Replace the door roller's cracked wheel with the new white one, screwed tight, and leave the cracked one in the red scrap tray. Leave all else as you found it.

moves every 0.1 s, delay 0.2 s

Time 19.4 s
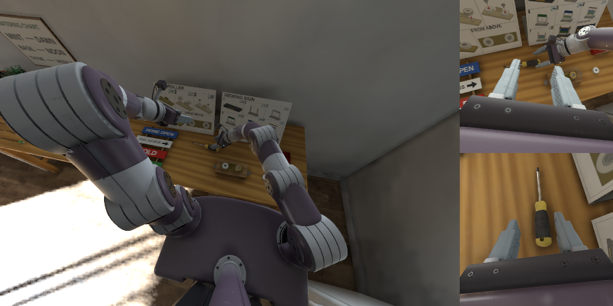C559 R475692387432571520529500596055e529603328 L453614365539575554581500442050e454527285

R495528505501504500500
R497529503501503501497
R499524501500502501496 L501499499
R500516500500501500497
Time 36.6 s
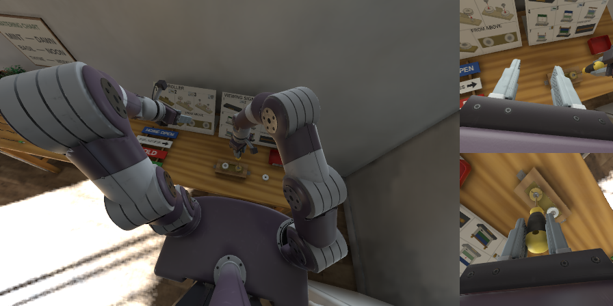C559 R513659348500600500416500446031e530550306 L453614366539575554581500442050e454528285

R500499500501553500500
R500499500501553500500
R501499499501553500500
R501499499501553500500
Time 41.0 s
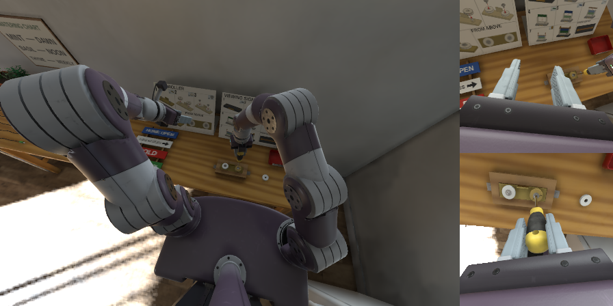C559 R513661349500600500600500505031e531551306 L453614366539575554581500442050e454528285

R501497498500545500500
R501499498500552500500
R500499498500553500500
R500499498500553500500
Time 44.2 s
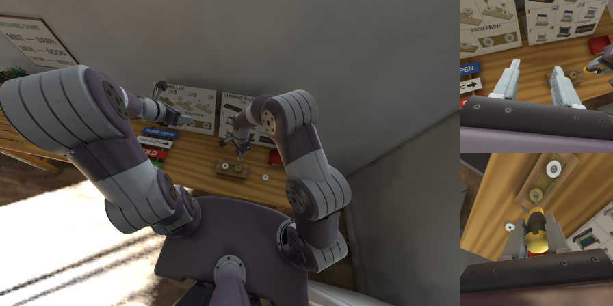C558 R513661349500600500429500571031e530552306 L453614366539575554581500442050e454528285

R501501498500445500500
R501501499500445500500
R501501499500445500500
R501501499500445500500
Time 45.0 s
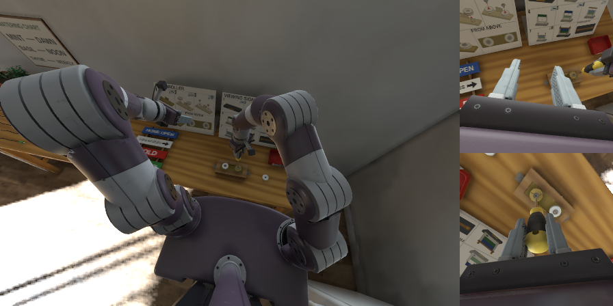C558 R513661349501600500435500424031e530552306 L453614366539575554581500442050e454528285

R502501499500445501500
R501501499500446500500
R501501499500446500500
R501501499500445500500
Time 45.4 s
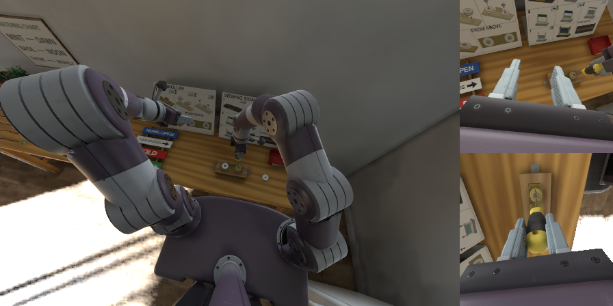C558 R513661349500600500511500401031e531552306 L453614366539575554581500442050e454528285

R501501499500445500500
R501501499500445500500
R501501499500445500500
R501501499500445500500
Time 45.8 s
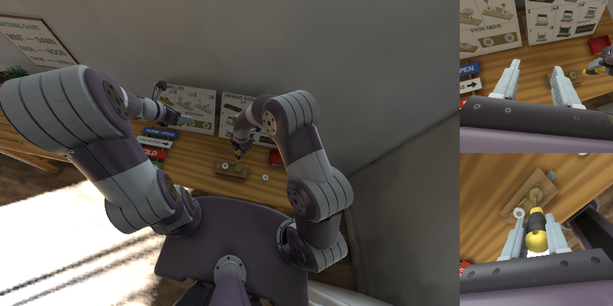C558 R513661349500600500581500441031e531552306 L453614366539575554581500442050e454528285

R501501499500448500500
R501501499500468500500
R501501499500489500500
hold
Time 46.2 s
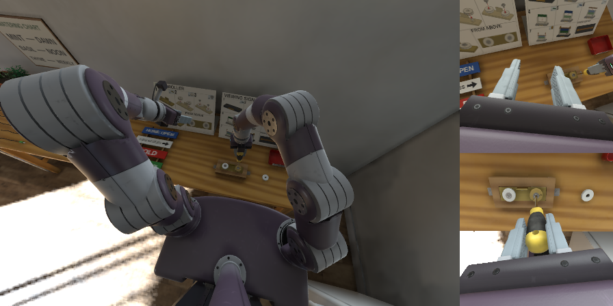C558 R513661349500600500600500505031e531552306 L453614366539575554581500442050e454528285

R501501499500499500500
hold
hold
R501497498500504500500
R501494498500511500500
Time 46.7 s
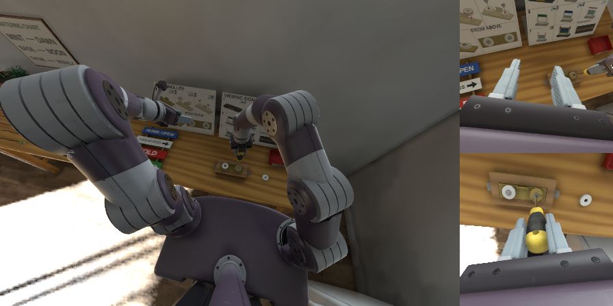C558 R513661349500600500600500507031e531552306 L453614366539575554581500442050e454528285

R501495499500528500500
R501497499500545500500
R501499498501551500500
R500499498501552500500
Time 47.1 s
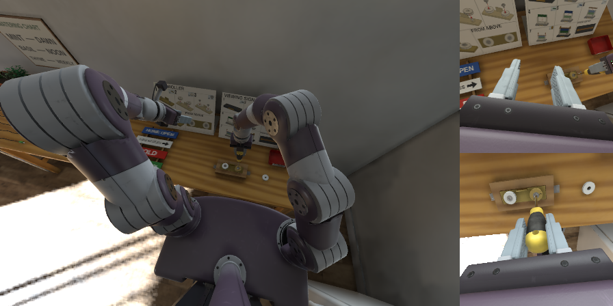C559 R513659349500600500594500466031e531551305 L453614366539575554581500442050e454528285

R500499498500553500500
R500499498500553500500
R501499498500553500500
R501499498500553500500
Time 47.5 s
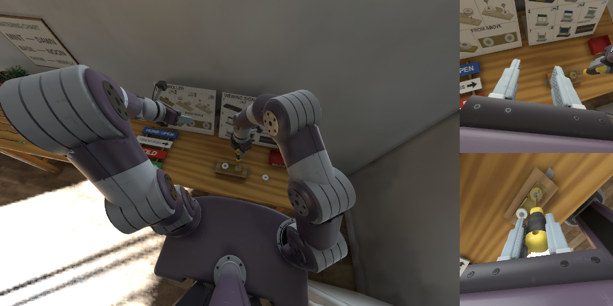C559 R513659349500600500541500409031e531551305 L453614366539575554581500442050e454528285

R500499499500553500500
R500499499500554500500
R500499498500553500500
R500499499500553500500
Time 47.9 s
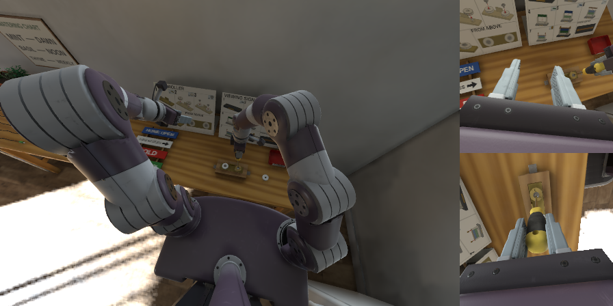C559 R513659348500600500461500408031e531551305 L453614366539575554581500442050e454528285

R500498499501553500500
R501499499501553500500
R501499499500553500500
R500499500500553500500
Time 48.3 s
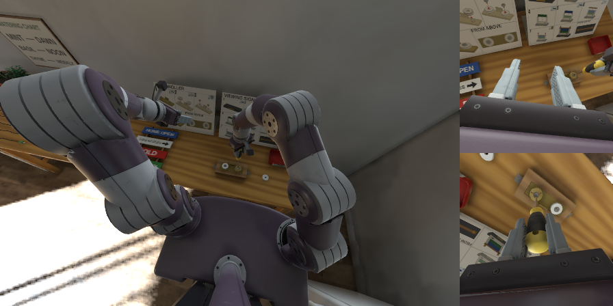C559 R513659348500600500406500465031e531552305 L453614366539575554581500442050e454528285

R500499500501553500500
R501499499501553500500
R501498499500553500500
R501498499500553500500
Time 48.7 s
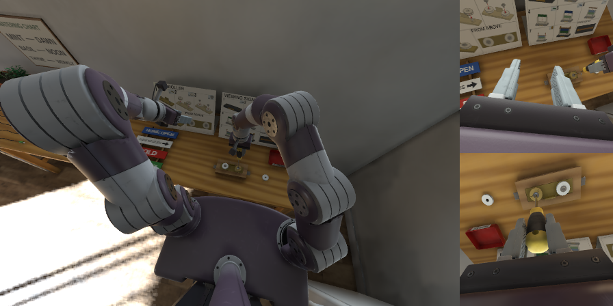C559 R513659349500600500410500544031e531552305 L453614366539575554581500442050e454528285

R501499499501553500500
R501499499501553500500
R501499499501553500500
R501500499501550500500
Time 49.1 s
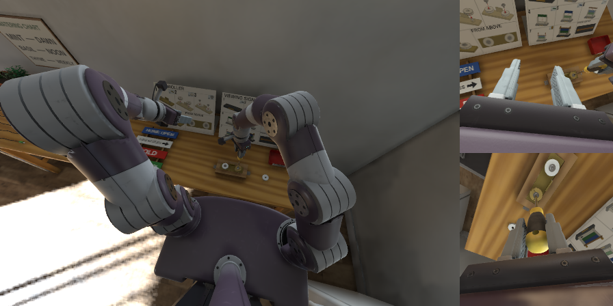C559 R513659349500600499470501595031e531552305 L453614366539575554581500442050e454528285

R501502498500531500500
R501505498500506500500
R501504499500479500500
R501502498500457500500
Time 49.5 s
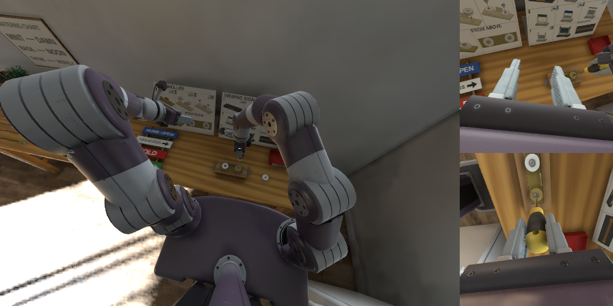C559 R513660349500600500515500599031e531553305 L453614366539575554581500442050e454528285

R500501498500447500500
R500501499500445500500
R501501499500445500500
R501501499500445500500
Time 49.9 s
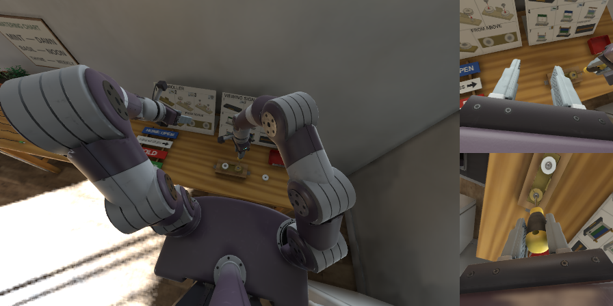C558 R513661349500600500445500584031e531553306 L453614366539575554581500442050e454528285

R501501499500446500500
R501501499500446500500
R501501498500445500500
R501501498500445500500
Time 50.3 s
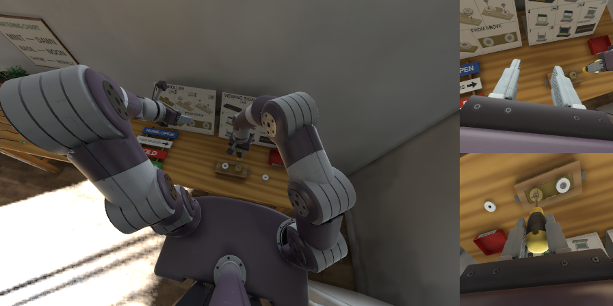C558 R513661349500600500401500517031e531553306 L453614366539575554581500442050e454528285

R501501499500445500500
R501501499500445500500
R501501499500445500500
R501501499500445500500
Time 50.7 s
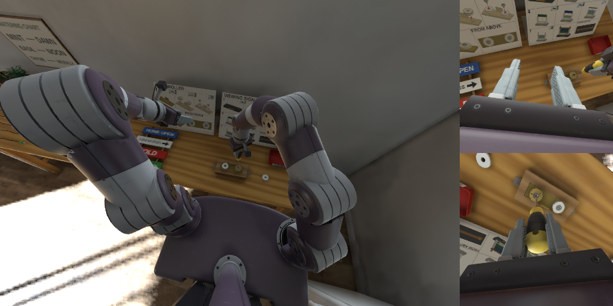C558 R513661349500600500421500439031e531553305 L453614366539575554581500442050e454528285

R501501499500445500500
R502501499500446500500
R502501499500445501500
R502501499500445500500
